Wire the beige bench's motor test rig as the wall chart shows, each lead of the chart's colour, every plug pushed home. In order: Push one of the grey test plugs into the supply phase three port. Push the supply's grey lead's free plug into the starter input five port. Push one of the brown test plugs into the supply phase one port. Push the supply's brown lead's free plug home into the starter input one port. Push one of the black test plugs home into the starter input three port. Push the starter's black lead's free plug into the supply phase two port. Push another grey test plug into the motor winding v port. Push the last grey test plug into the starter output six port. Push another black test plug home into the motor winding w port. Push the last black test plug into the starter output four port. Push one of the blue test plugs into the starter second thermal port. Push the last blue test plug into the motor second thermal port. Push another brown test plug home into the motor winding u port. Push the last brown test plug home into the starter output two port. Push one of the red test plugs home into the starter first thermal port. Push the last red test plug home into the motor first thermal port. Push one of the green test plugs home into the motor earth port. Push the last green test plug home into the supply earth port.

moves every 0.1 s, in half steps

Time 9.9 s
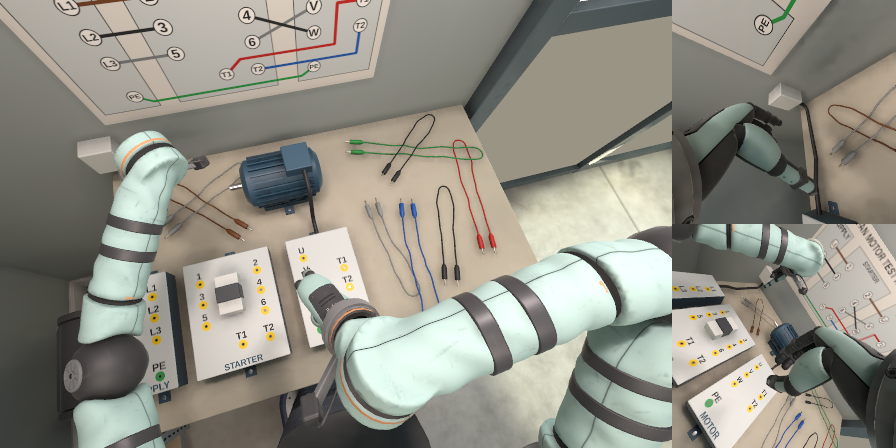C570 R499622261501600500446500584019t513524604i518555605m503555605e583571263 L415650317482596479576500435061t513511603i513411604m505463563e429626239

L502494495
hold
hold
L503502497
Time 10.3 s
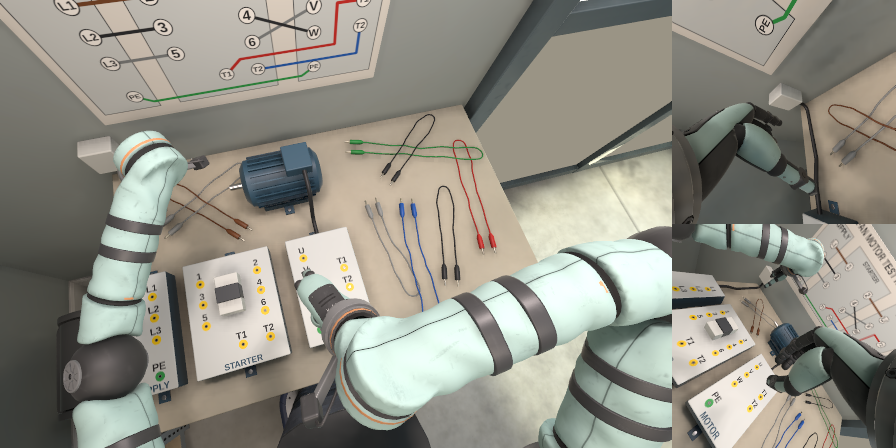C570 R499622261501600500446500584019t513524604i518555605m503555605e583571263 L415650316482596479576500435061t513511603i513411604m505463563e429626239

L503528497t500494501i500506501
L502556495t500489501i500511501
L500576496t500488501i500512501
L501588497t500487500i500513500
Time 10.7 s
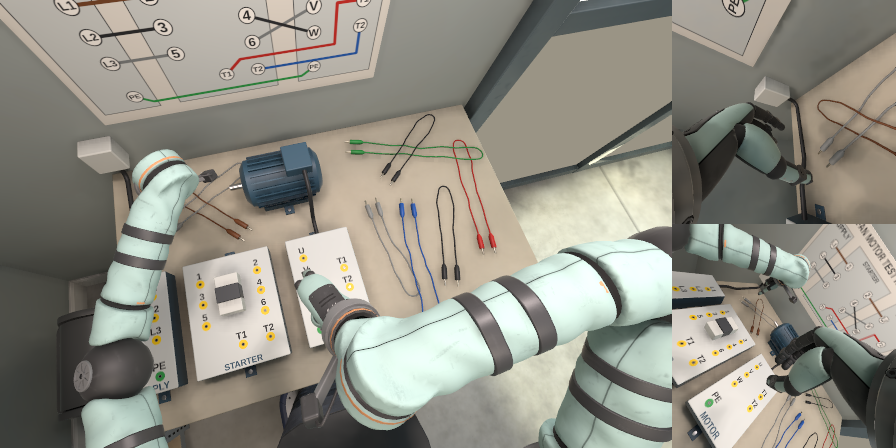C570 R499622261501600500446500584019t513524604i518555605m503555605e583571263 L415664316482596479576500435044t513500605i513423605m505463563e428632237

L503586497t500488500i500513500
L503578497t500488500i500513500
L502566495t500487500i500512500
L502552495t500489500i500512500
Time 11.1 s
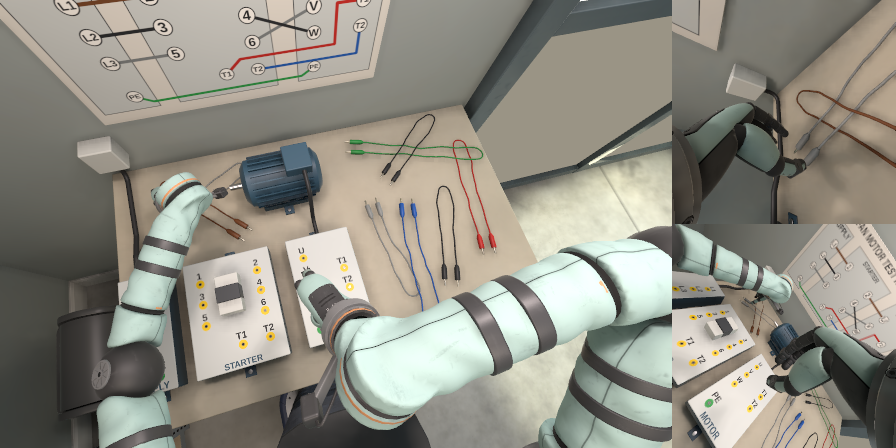C570 R499622261501600500446500584019t513524604i518555605m503555605e583571263 L416681316482596478576500435022t513486605i513438605m505463563e429640236

L501542497t500491500i500505500
L501534497t500493500i500504500
L501518497t500497500i500503500
Lt500501500i500501500
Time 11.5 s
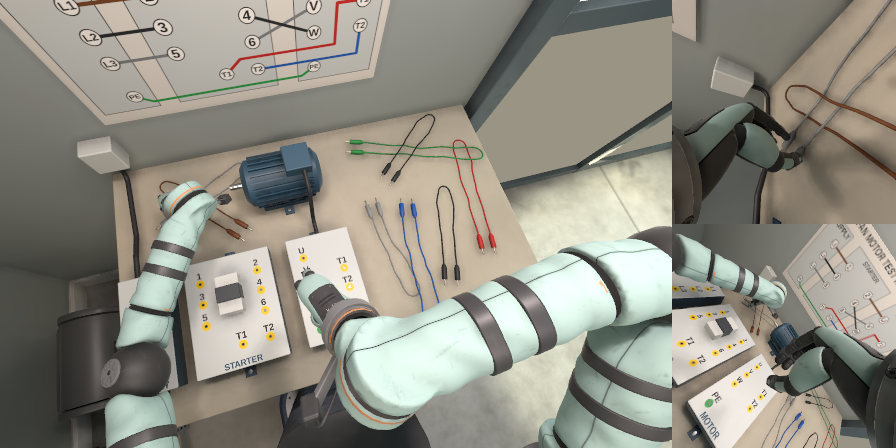C570 R499622261501600500446500584019t513524604i518555605m503555605e583571263 L416688316482596479576500435012t513478605i513444605m505463563e431643236

Lt501491497i501511497m500500499
Lt500498500i500501500
Lt500491498i500508498
Lt501484495i502514495m500500497
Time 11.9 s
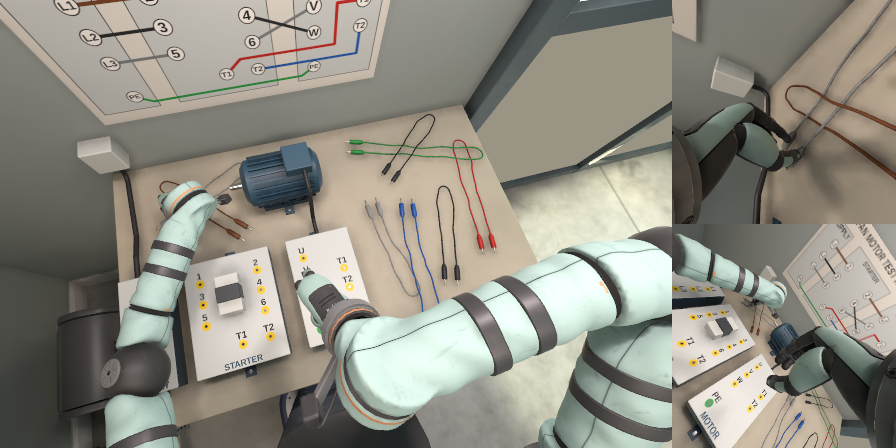C570 R499622261501600500446500584019t513524604i518555605m503555605e583571263 L416688316482596479576500435003t513473603i514450604m505463562e431643236

Lt499502501i499497501m500500501
Lm500500501
L500498496
L497506493
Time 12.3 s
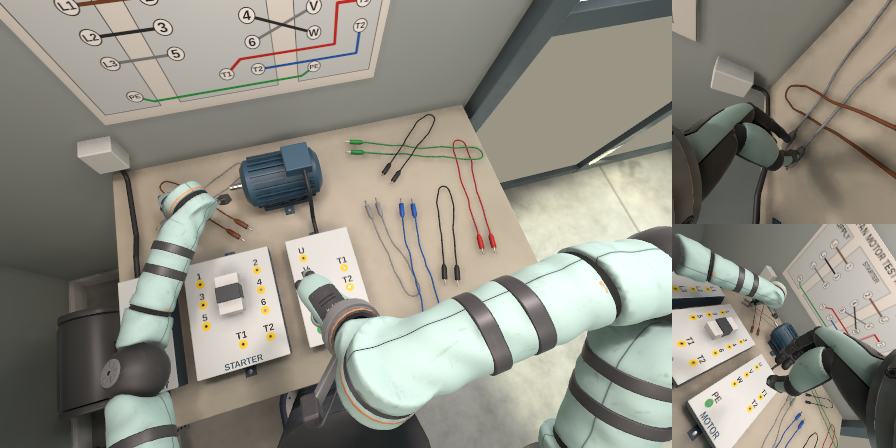C570 R499622261501600500446500584019t513524604i518555605m503555605e583571263 L415688316482596479576500435008t512475605i513446605m505463562e431643235

L494516490499498498500
L494518490
L495516489
L496512491
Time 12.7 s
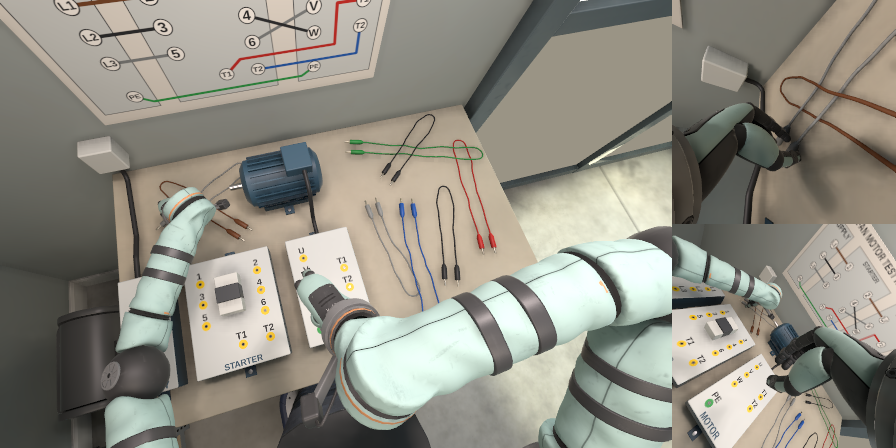C570 R499622261501600500446500584019t513524604i518555605m503555605e583571263 L414693314483596478577499436009t512476605i513446605m505463562e430645234

L497508493
hold
Li500499500
Lt500496500i500503500
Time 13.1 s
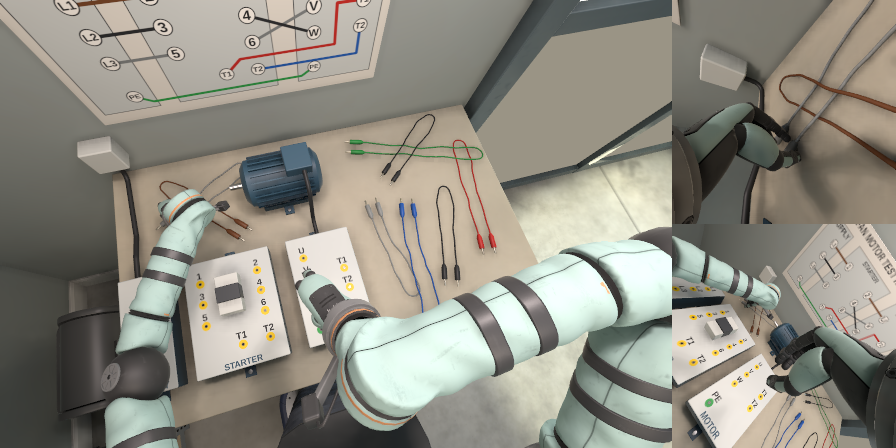C570 R499622261501600500446500584019t513524604i518555605m503555605e583571263 L414693314482596478577500436009t512476605i513446605m505463562e429646234

Lt500494500i500505500
L500502496
Lt501494500i501506500
Lt500494500i501507500
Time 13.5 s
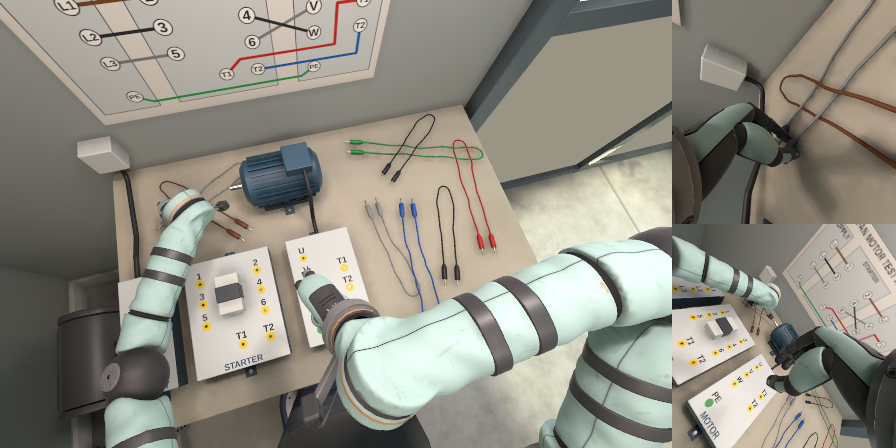C570 R499622261501600500446500584019t513524604i518555605m503555605e583571263 L413693314482596479577500436002t512471605i513448606m505463562e429646234

Lt500498499i500504499
Lt501488496i502514495m500500499
Lt503478490i505524489m500500497
Lt504472485i506530483
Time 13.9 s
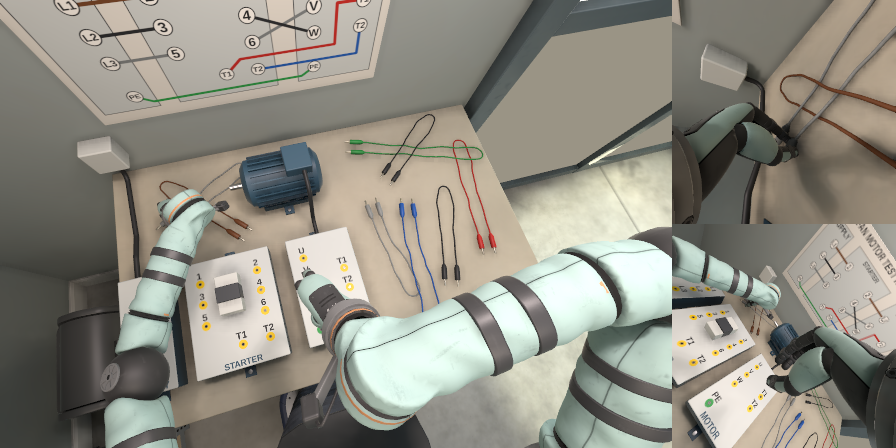C570 R499622261501600500446500584019t513524604i518555605m503555605e583571263 L413693314482596479577500436000t513468604i513449606m505463561e429646234

Li506529484m500500497
Lt503472486i506530484m500500497
hold
Lm500500497
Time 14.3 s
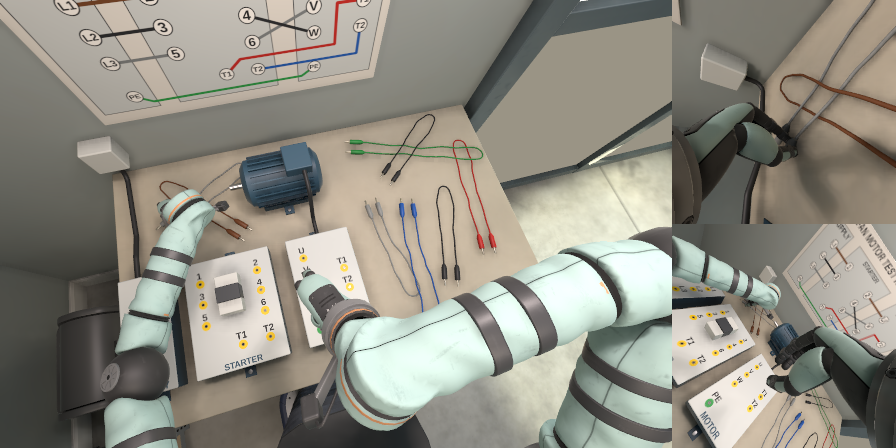C570 R499622261501600500446500584019t513524604i518555605m503555605e583571263 L413693314482596478577500436000t512468604i513450606m505463558e429646234

hold
hold
Lt505472486m500500498
hold
hold
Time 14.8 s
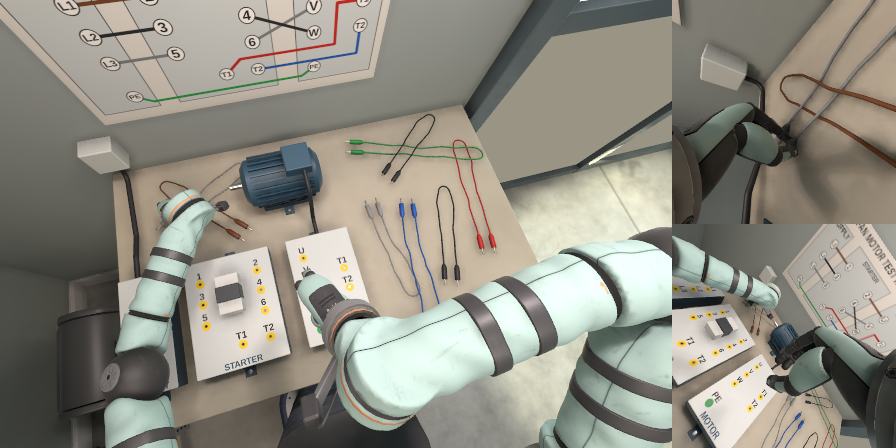C570 R499622261501600500446500584019t513524604i518555605m503555605e583571263 L413693314482596478577500436000t513468604i513450606m506463555e429646234

L503490497m500500498
L503476497e496486502
L502460495502500499500t503475488i505527486m500499498
L501450493503502497500t502483493i503520492
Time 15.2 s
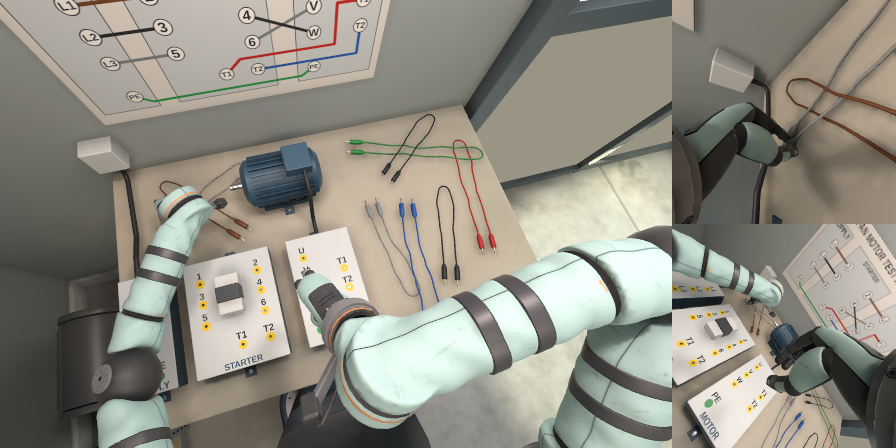C570 R499622261501600500446500584019t513524604i518555605m503555605e583571263 L413687314483596479577500436000t513468604i514450606m506462553e427644233

L500440489510506492500t502487495i502515494
L500428485516510487500
R501498497 L499416477520514481500t502486495i500518493
L499406470524518475500t503482493i503520492
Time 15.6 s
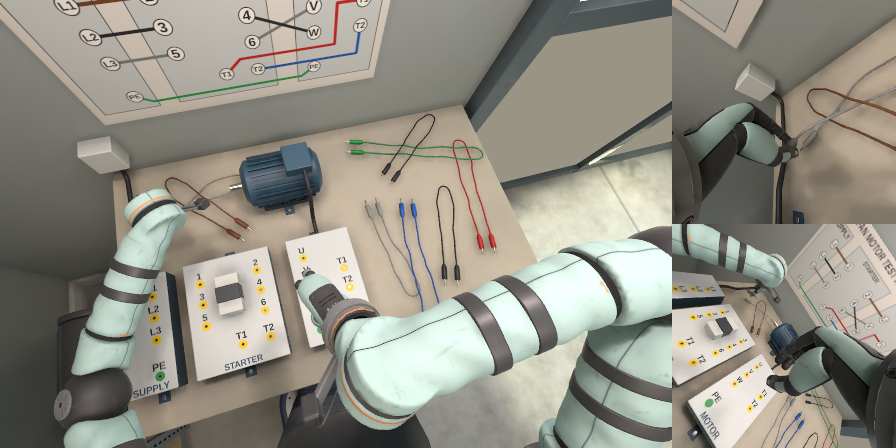C570 R499622261501600500446500584019t513524604i518555605m503555605e583571263 L414671311493600493570500429001t512469604i513450606m506462552e417643227

L497402467525520470500t503479491i504522490e438482448
L498402464526522468500t504476489i505524488
L499404460527524465500t504473487i502527486
L499412451524524464500t506471485i504529484
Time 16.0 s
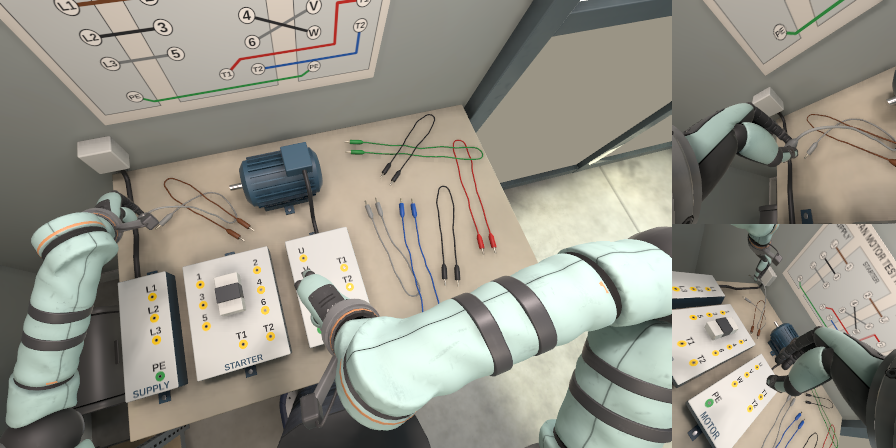C570 R499622261501600500446500584019t513524604i518555605m503555605e583571263 L414651303518598513557500418000t512469604i514451605m506462552e404640214

L498424438523522462500i506528485
L500438426523524460500
L501456418520524459500t506471486
L502474409518524458500e478538414
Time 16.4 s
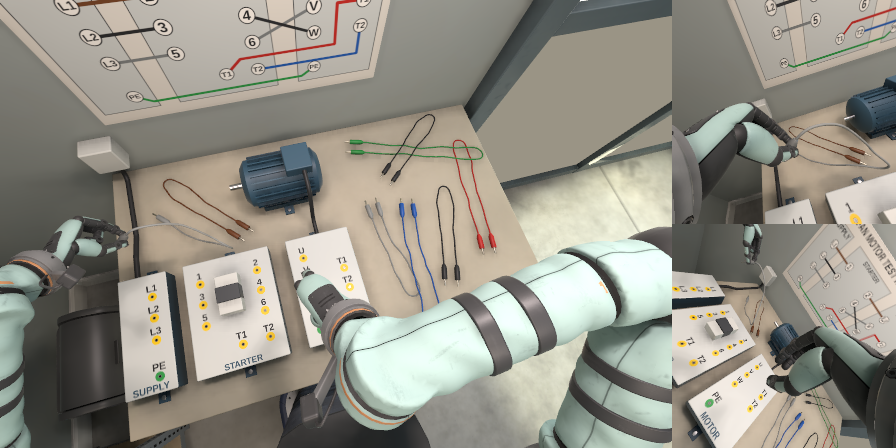C570 R499622261501600500446500584019t513524604i518555605m503555605e583571263 L414639287548585522542500409000t513469604i513451605m506462552e395642197

L503490406515524457500e490552413
L504504405515524457500e502558415
L504516405512524456500e512564417
L503528406510524457500e524570426
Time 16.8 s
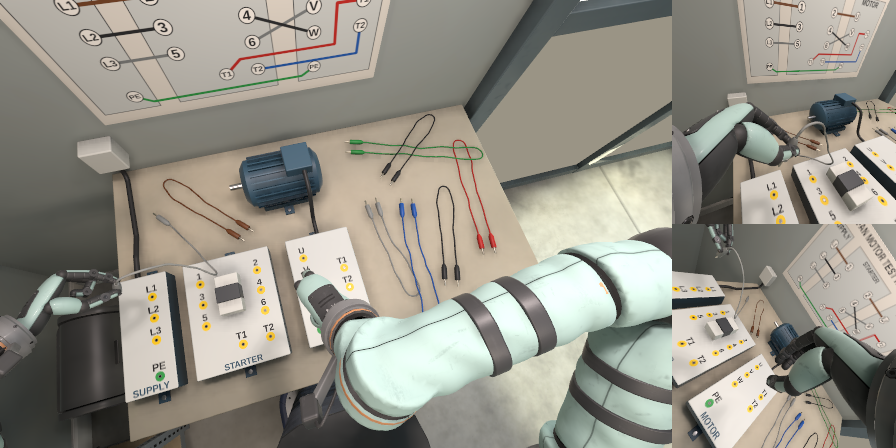C570 R499622261501600500446500584019t513524604i518555605m503555605e583571263 L416641266575563519525500403000t515469605i513451605m506462552e394654177

L503546417509524458500
L503564428507524458500t502471485
L503578443505522459500
L502584458503520464500
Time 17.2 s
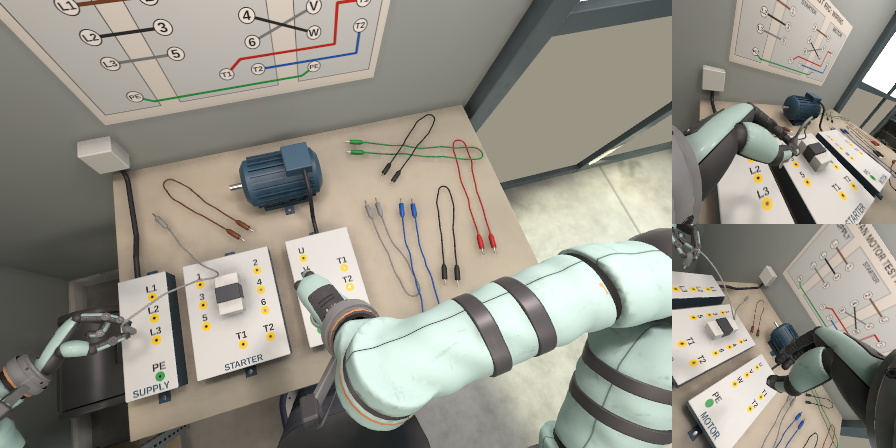C570 R499622261501600500446500584019t513524604i518555605m503555605e583572263 L417655251593537508509501400000t516469605i513451605m506462552e403669164

L502578473501516471500e538542493
L503568486501512480500e530532505
L502556495498506490500e520522507
L501542497t500471486
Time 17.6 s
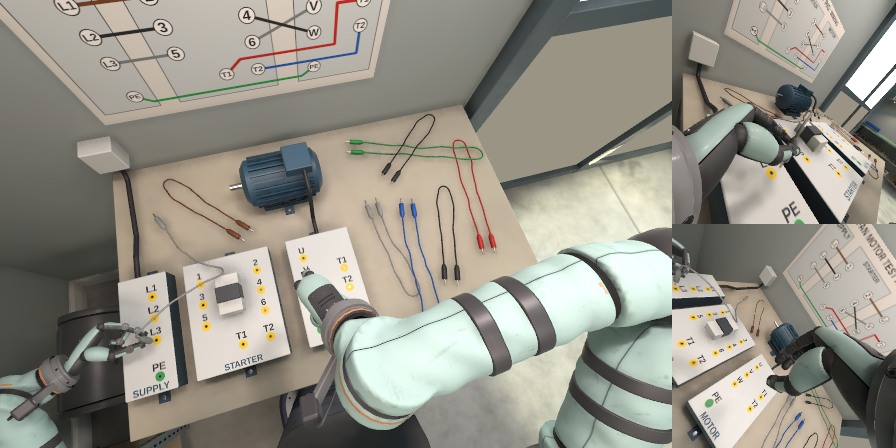C570 R499622261501600500446500584019t513524604i518555605m503555605e583572263 L417669248597524502502500400000t516469605i513451605m506462552e410677163

L504522498
Lt499478490i504523490
Lt499485494i503515494
Lt499486495i503515495
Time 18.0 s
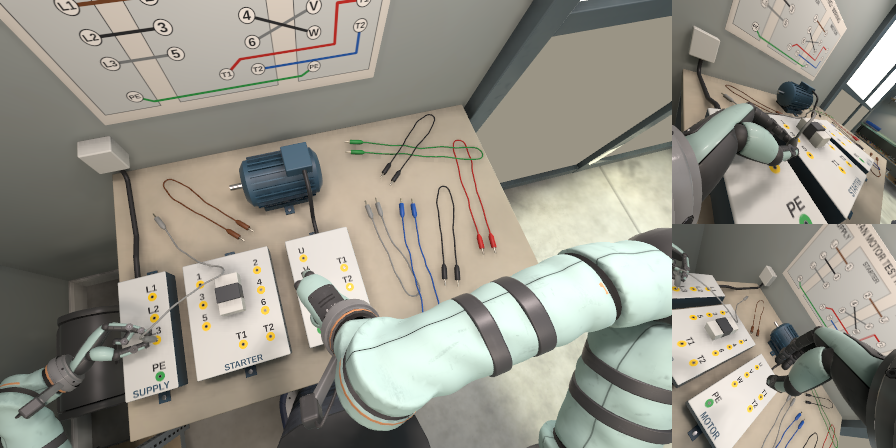C570 R499622261501600500446500584019t513524604i518555605m503555605e583572263 L417671248597525502502500400001t513469604i514450606m506462552e411678163

hold
hold
hold
hold
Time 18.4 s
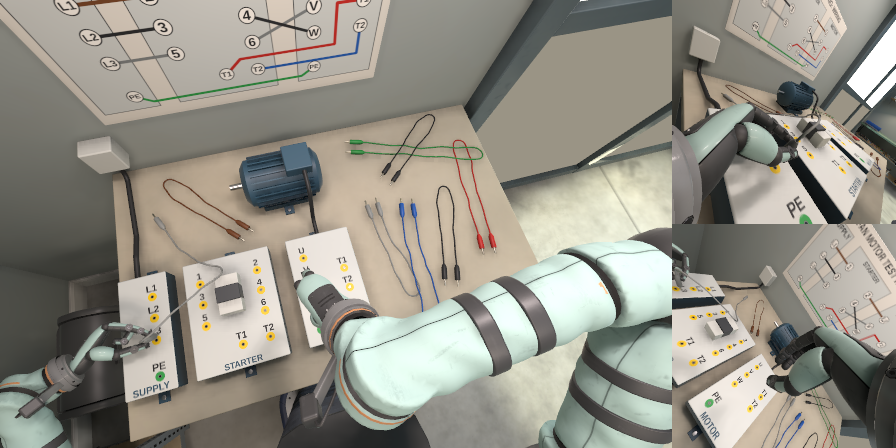C570 R499622261501600500446500584019t513524604i518555605m503555605e583572263 L417671248597525502502500400001t511469605i515450606m506462552e411678163

L502496499
Lt504485495
hold
hold
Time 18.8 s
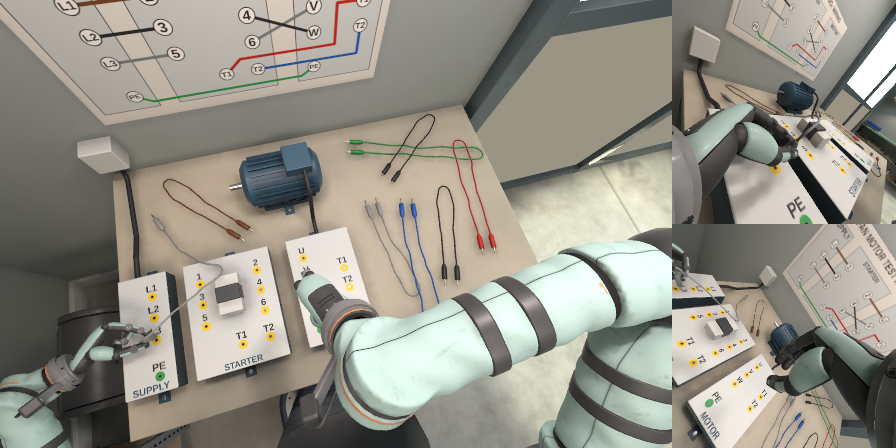C570 R499622261501600500446500584019t513524604i518555605m503555605e583572263 L417671249597525502502500400001t512469605i515450606m506462552e411678163

hold
hold
hold
R513498484
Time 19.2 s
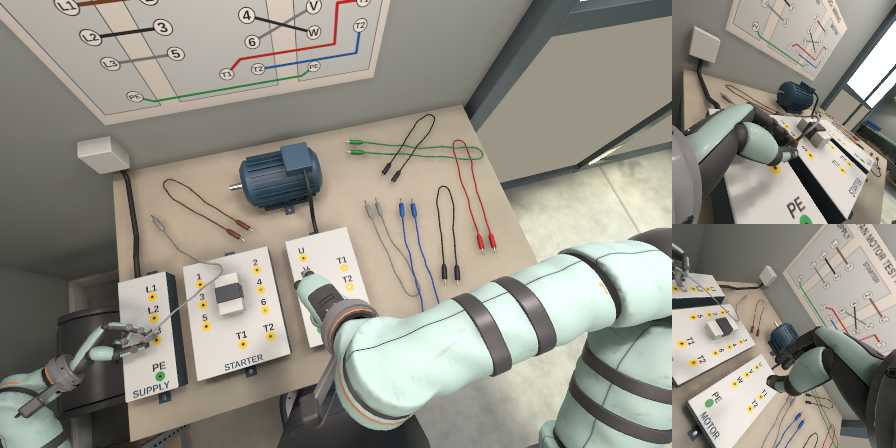C570 R499622261501600500446500584019t513524604i518555605m503555605e583572263 L417671249597525502502500400001t512469605i515450606m506462552e411678163

R522498469500502500500 Lt504485495
R527498465499512503500
R529498464499524503500
R527498465500534500500 L502496499
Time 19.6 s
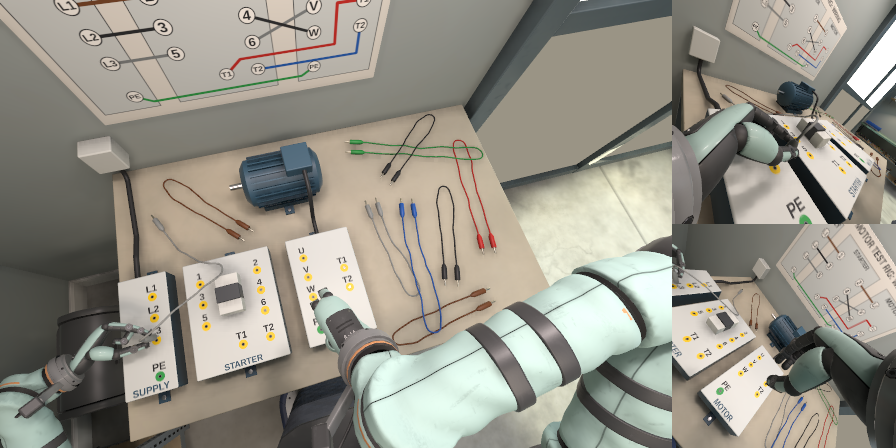C570 R505622254499600500457500590019t513524604i518555605m503555605e585569261 L417671249597525502502500400001t513470605i515450606m506462552e411678163

R524498464500536500500
R528498458500526500500
R533498454499514498500
R524498469 Lt504485495
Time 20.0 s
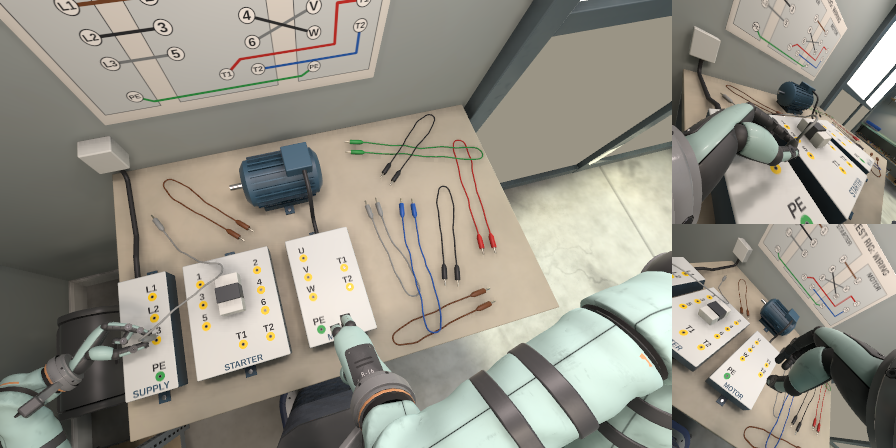C570 R510622245499600500473500596019t513524604i518555605m503555605e582564257 L417671249597525502502500400001t513470605i515450606m506462552e411678163

R511498489500502500500
hold
hold
hold
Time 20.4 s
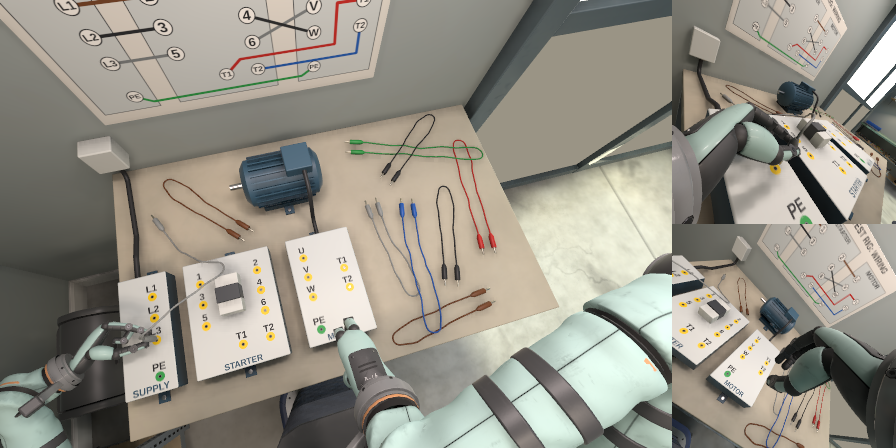C570 R511622245499600500474500596019t513524604i518555605m503555605e582563256 L417671249597525502502500400001t515470605i515450606m506462552e411678163

hold
hold
L500494496499500509500
R504496498 L500494494499500513500
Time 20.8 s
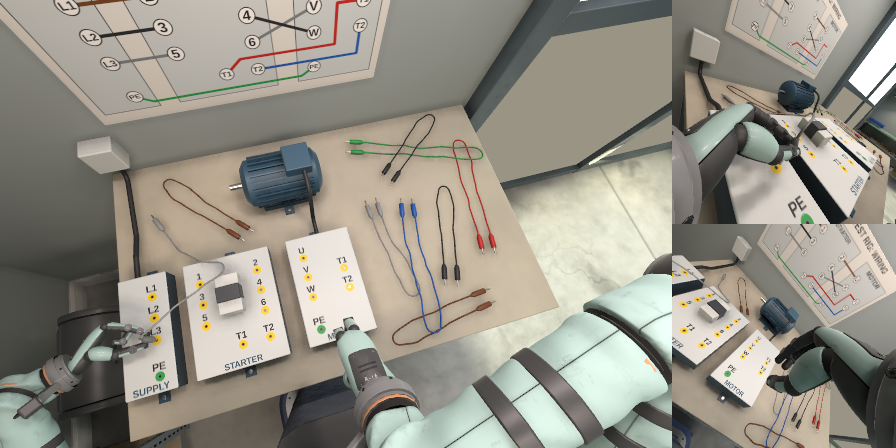C570 R511622245499600500474500596019t513524604i518555605m503555605e582563256 L417671248596529502502499400001t515470605i515450606m506462552e410677163

L500494496499500509500
hold
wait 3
L504498498
L507500497
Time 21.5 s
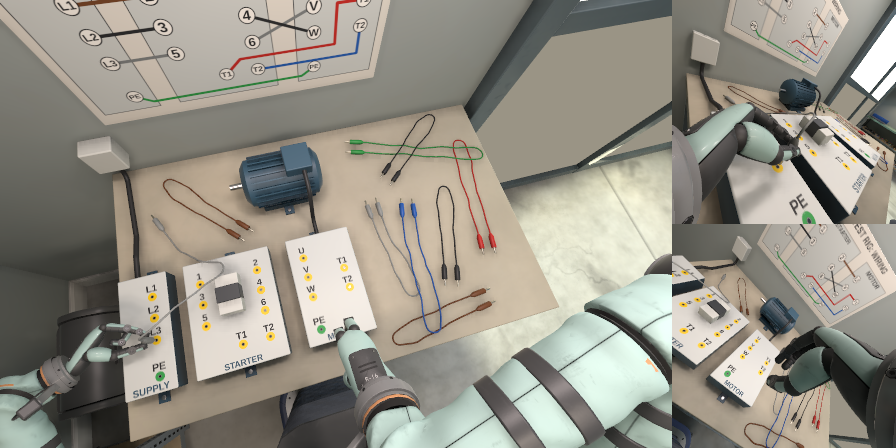C570 R511622245499600500474500596019t513524604i518555605m503555605e582563256 L417671248595531501502499400001t515470605i515450606m506462552e410676162

L507502497
L502502499
L496504502
L496504502
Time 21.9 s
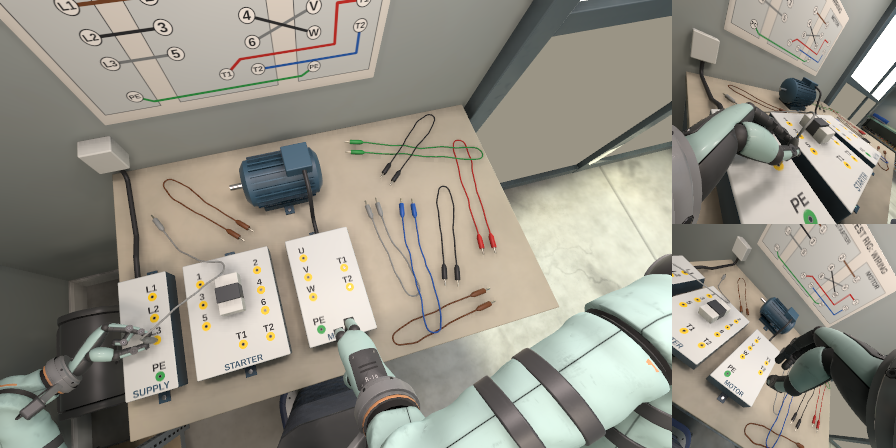C570 R511622245499600500474500596019t513524604i518555605m503555605e582563256 L416672248595531501502499400001t515470605i515450606m506462552e410677163

L497502499
L501502497
hold
hold
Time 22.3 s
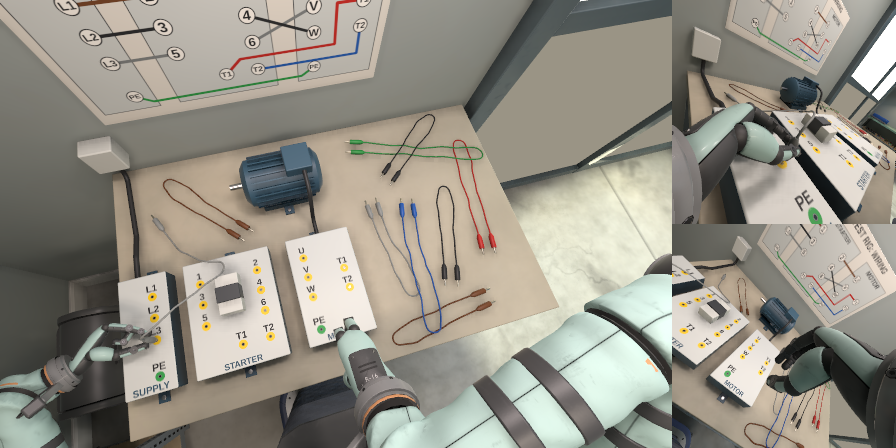C570 R511622245499600500474500596019t513524604i518555605m503555605e582563256 L416673248595531501502499400001t515470605i515450606m506462552e410677163

hold
hold
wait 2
L504498498
L504500498
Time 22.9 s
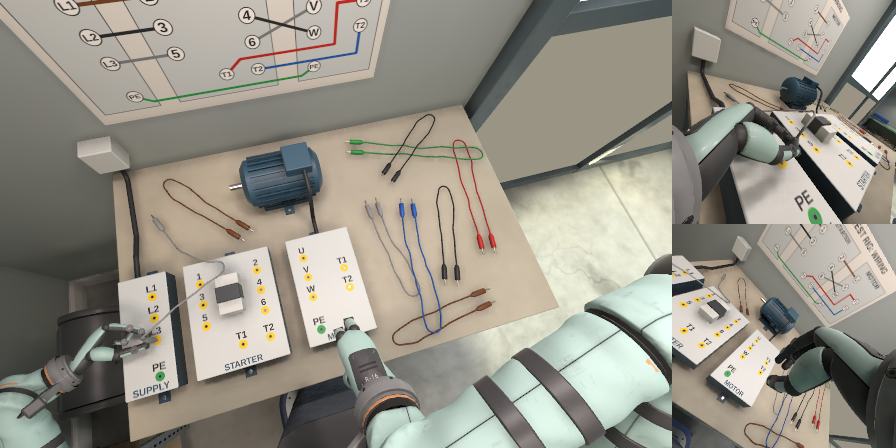C570 R511622245499600500474500596019t513524604i518555605m503555605e582563256 L416673248595531501502499400001t516470605i515450606m506462552e410677163

L502502499
L502504499t500485495
Lt500484494i501516493
Lt500481492i501519491
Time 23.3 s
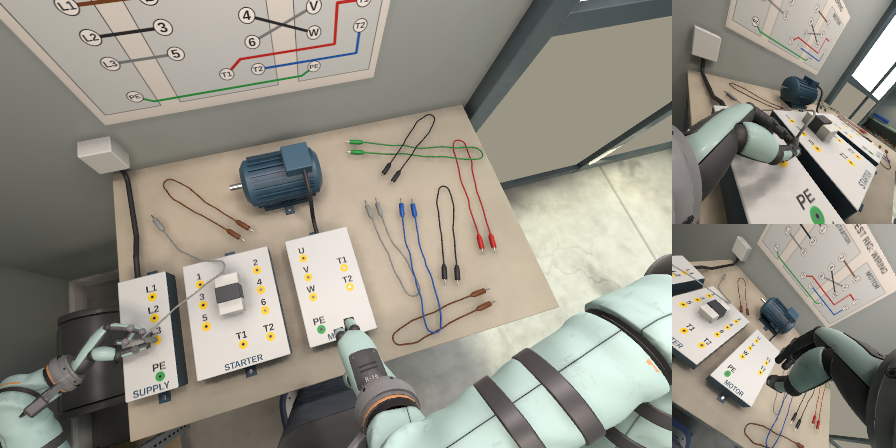C570 R511622245499600500474500596019t513524604i518555605m503555605e582563256 L416674248595531501502499400001t516470605i515450606m506462552e411677163

Lt501478491i502522490
Lt501480492i501520491
L504496498t500477490i498521489
Lt502475489i503523489
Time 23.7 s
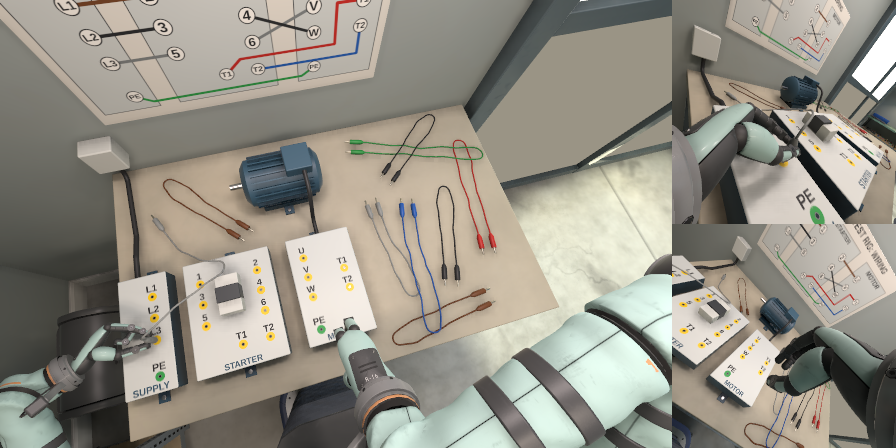C570 R511622245499600500474500596019t513524604i518555605m503555605e582563256 L416674248595531501502499400001t514470605i513451605m506462552e411677163

Lt503472486i505525487
L501498497t503470484i505528485
Lt503473486i505525487
L502500499t504467482i506531482
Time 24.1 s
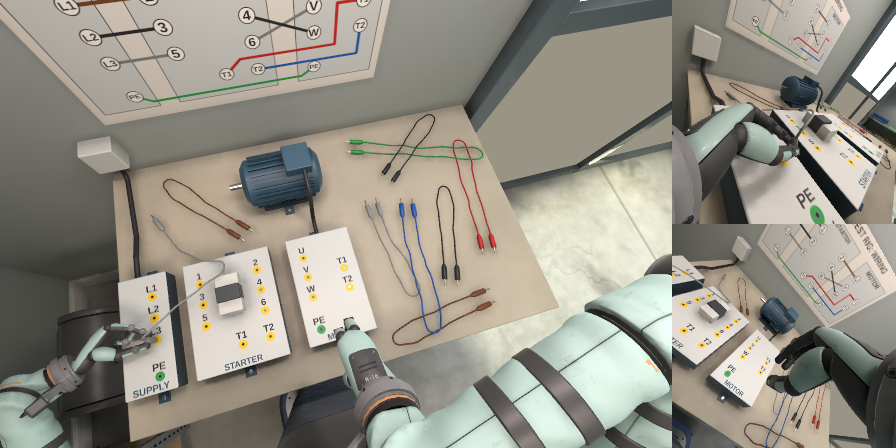C570 R511622244499600500474500596019t513524604i518555605m503555605e582563256 L416674248595531502502499400000t515469605i513451605m506462552e411678163

L502504499t505463477i508535477
L501510497t505461475i509537475
L501512497
L500514496i509537474
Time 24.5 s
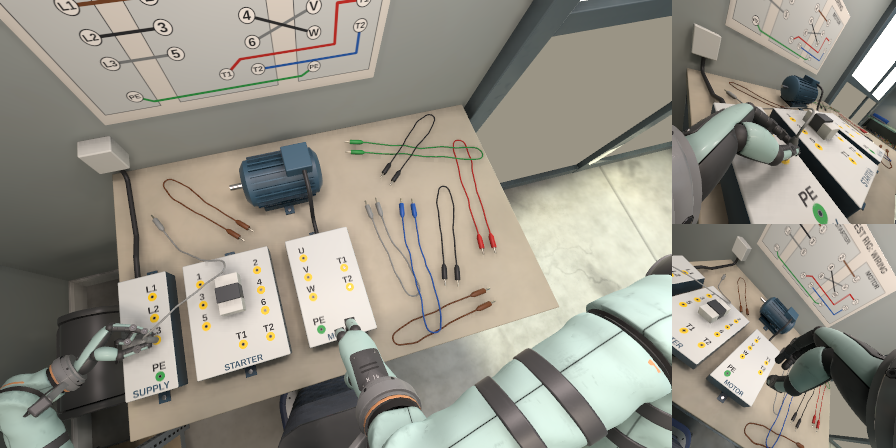C570 R511622244499600500474500596019t513524604i518555605m503555605e582563256 L416676248595531502502500400000t515469604i513451605m506462552e411678163

L500516496
L500512496
hold
L501508497
L501504497
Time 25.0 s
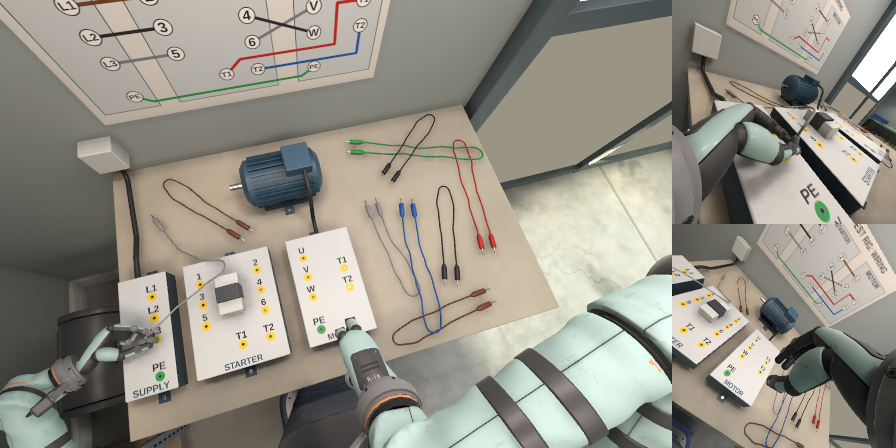C570 R511622245499600500474500596019t513524604i518555605m503555605e582563256 L416677248595531502502500400000t517468604i514451605m506462552e412678163

L500502496
hold
hold
hold
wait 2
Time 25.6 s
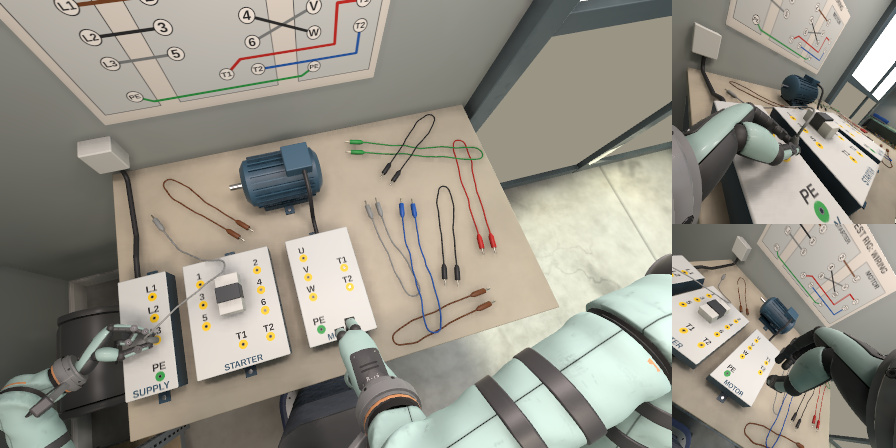C570 R511622245499600500474500596019t513524604i518555605m503555605e582563256 L416677248595531502502500400000t516468604i514451605m506462552e412678163

L501500497t501479490i504522490
L501498497t501500500i500501500
Lt500501500i500499500
Lt500501500i500499500
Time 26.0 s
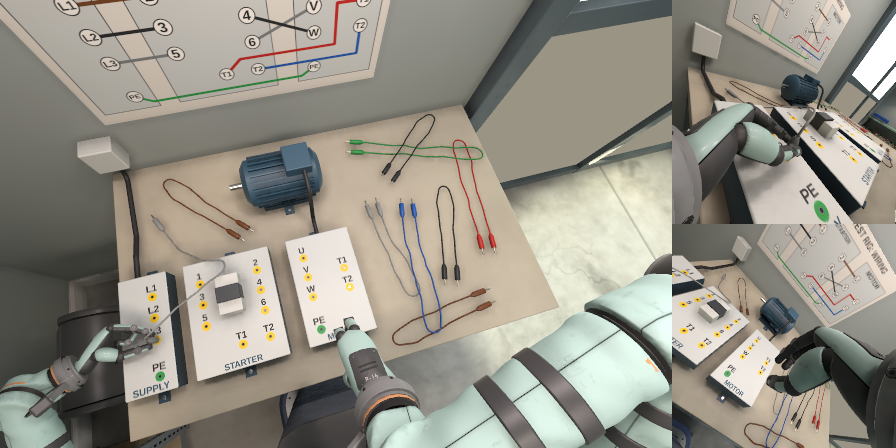C570 R511622245499600500474500596019t513524604i518555605m503555605e582563256 L416677248595531502502499400003t517471605i513448606m506462552e411678162

Lt500501499i500499499
L499494498t500502499i500498499
L490480497t498507500i500495500m500501504
L478466498t498506500i500495499m500500504
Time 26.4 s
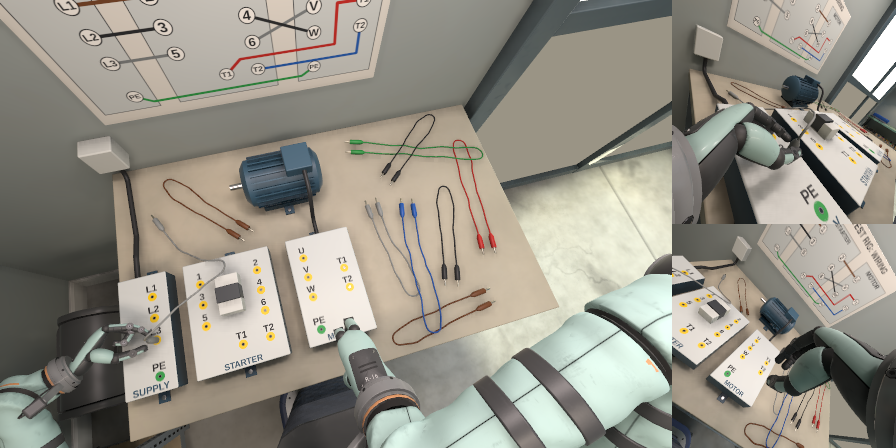C570 R511622245499600500474500596019t513524604i518555605m503555605e582563256 L414674248595531501502499400008t516474604i513445605m506462554e410677162

L471452499t497504500i499498500m500501507e475474512
L470436499t498501500i500501500m500501506e470468512
L478416498t498500500m500501505e465460510
L488398498e464454506
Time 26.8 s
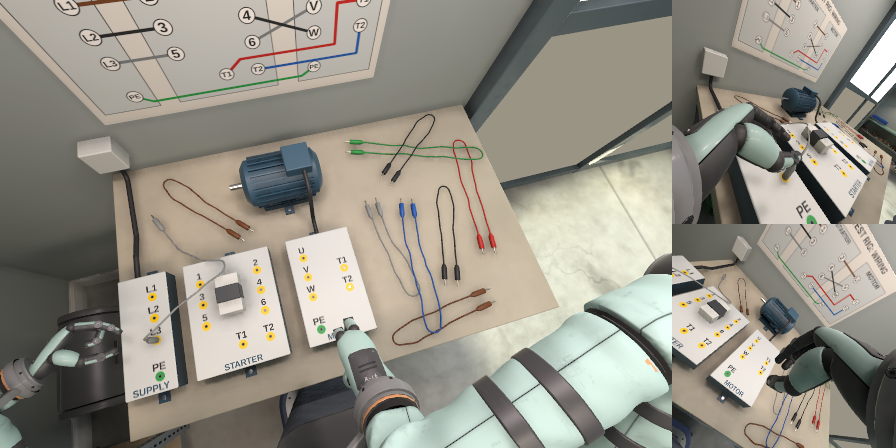C570 R511622245500600500474500596019t513524604i518555605m503555605e582563256 L408659248595531501502499400010t513477604i513444605m506464561e404670164

L497390499i500501500m500500502e464452508
L502400499e469454508
L502438499e481472508
L504478498
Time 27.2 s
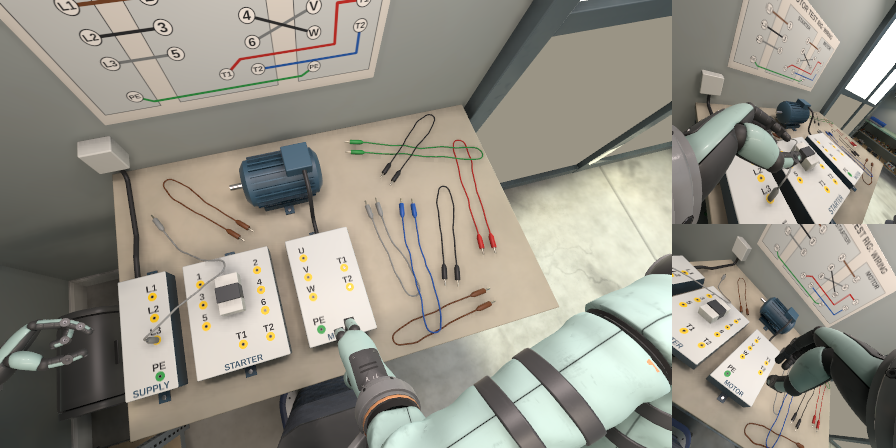C570 R511622245499600500474500596019t513524604i518555605m503555605e582563256 L408642248595531501502499400010t513477604i513445605m506464562e397661165

hold
hold
hold
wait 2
L502496499
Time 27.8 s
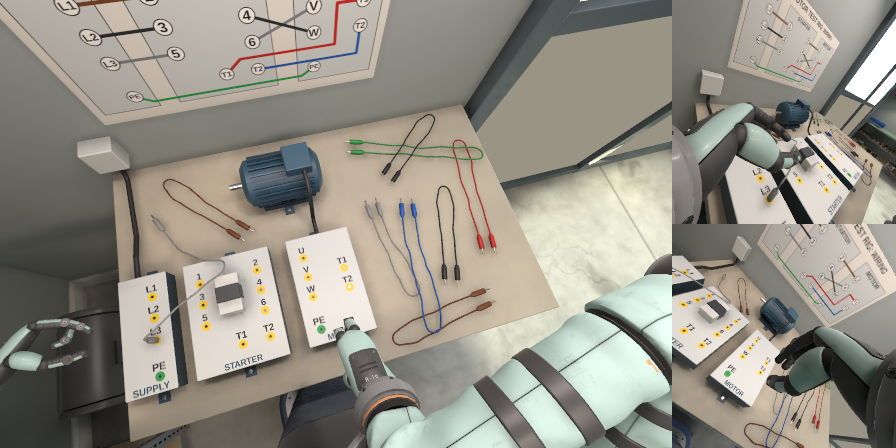C570 R511622245499600500474500596019t513524604i518555605m503555605e582563256 L408642248595531502502499400010t513477604i513445605m506464562e397661165

L500498506498498501500
L501500517496494500500
L501502528494488500500
L499504539494482500500
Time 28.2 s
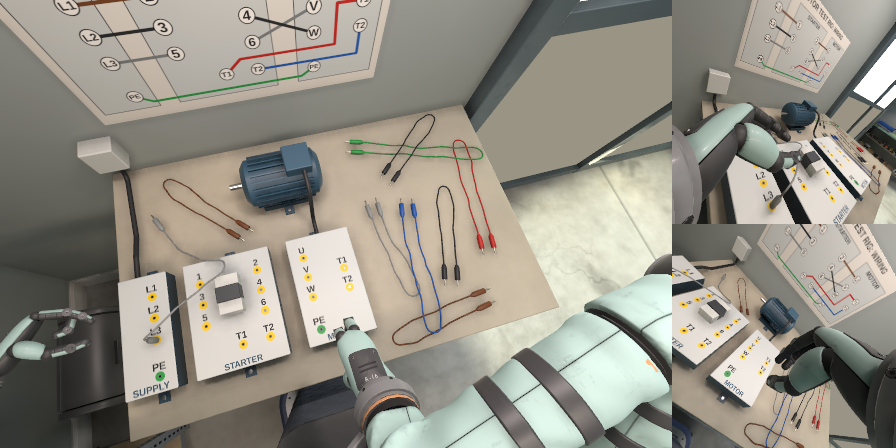C570 R511622245499600500474500596019t513524604i518555605m503555605e582563256 L407643253595531506508495400010t513477604i513445605m506464562e397661167

L498506553491478499500
L494506565491474499500
L490506575492470501500
L487504583494464500500
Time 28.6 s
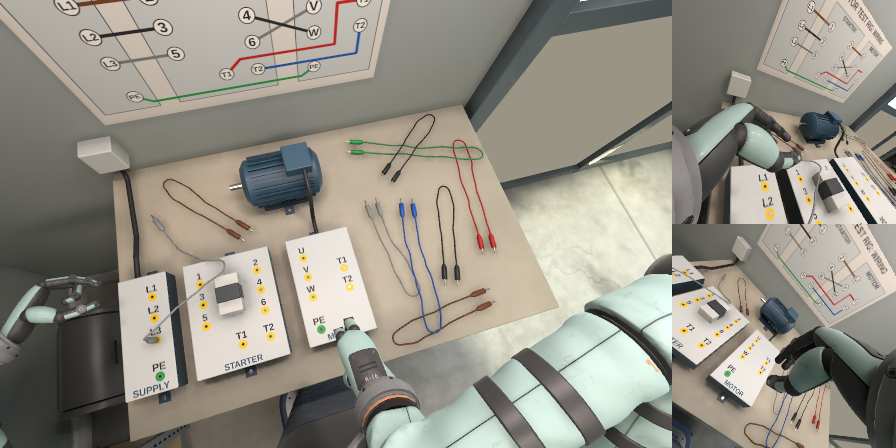C570 R511622245499600500474500596019t513524604i518555605m503555605e582563256 L405646269592532523528489405010t513477604i513445605m506464562e397660174

L486498592497460503500
L486492597502456506500
L485482601509454507500e508494551
L486468603515456511500e507488555
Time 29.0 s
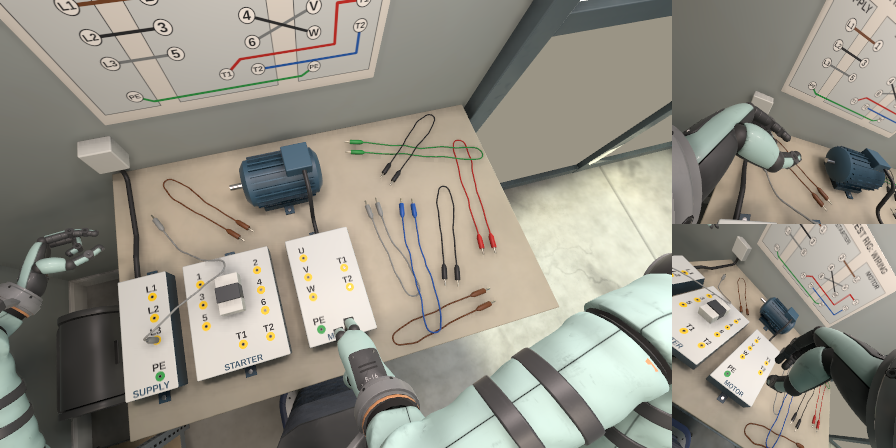C570 R511622245499600500474500596019t513524604i518555605m503555605e582563256 L400644292579534552557493418010t513477604i513445605m506464562e399660184

L486452599524458516500e508484557
L492436592532460519500e510482556
L498420581540464525500e511480554
L506410567546470533500e510478550
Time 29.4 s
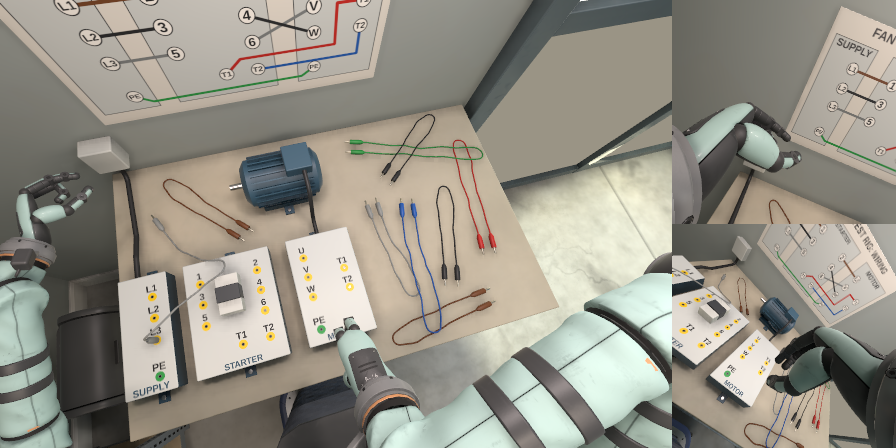C570 R511622245500600500474500596019t513524604i518555605m503555605e582563256 L397629313556528578575523438010t513477604i513445605m506464562e400655196

L514402550547478541500e507474545
L524402533548484548500e504472537
L534408519546492555500e503472529
L547420509543500562500e501474523
